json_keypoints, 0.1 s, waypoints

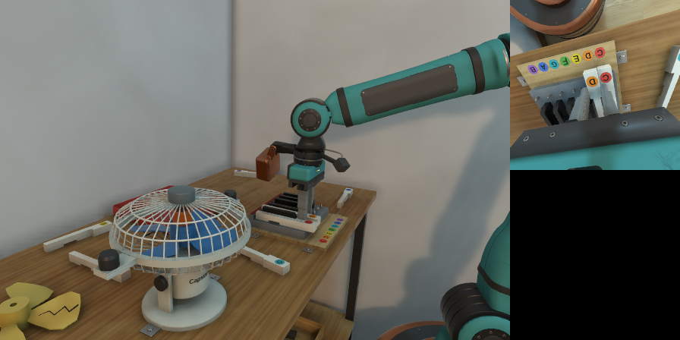R 471 36 61, 0 0 -100, 18 98 0, 22. Camera 344 803 373, 30 -91 -27, -95 -32 2
{"arm": {"points": [471.1, 36.4, 180.6, 467.5, 16.0, 60.6, 475.0, 57.0, 60.6]}}

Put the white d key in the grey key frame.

{"arm": {"points": [471.6, 36.0, 180.8, 466.2, 11.2, 60.7, 475.9, 62.0, 60.9]}}
